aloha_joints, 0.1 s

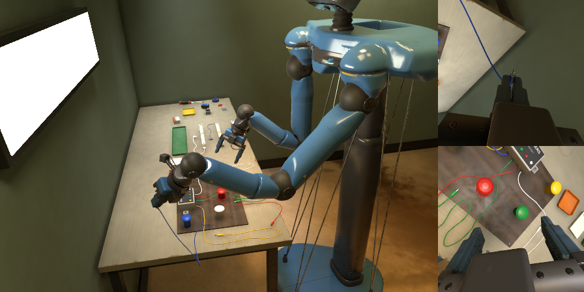R joints 4 -9 141 0 -107 -57, 418 -241 947, 43 -3 -90, 71 -60 36, 94. L joints 6 40 84 26 -89 111, 748 182 1060, 56 -39 -73, 82 41 40, 7. Torso joints 662. Base. Camera 695 1098 1706, -16 -87 -46, -97 22 -7
[0.097, 0.705, 1.470, 0.459, -1.559, 1.945, 0.08, 0.074, -0.150, 2.462, -0.003, -1.864, -0.990, 1.00, 0.662, 0.000, 0.000, 0.000]

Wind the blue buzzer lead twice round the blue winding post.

[0.022, 0.740, 1.305, 0.366, -1.420, 2.037, 0.00, 0.076, -0.150, 2.462, -0.001, -1.863, -0.991, 1.00, 0.662, 0.000, 0.000, 0.000]
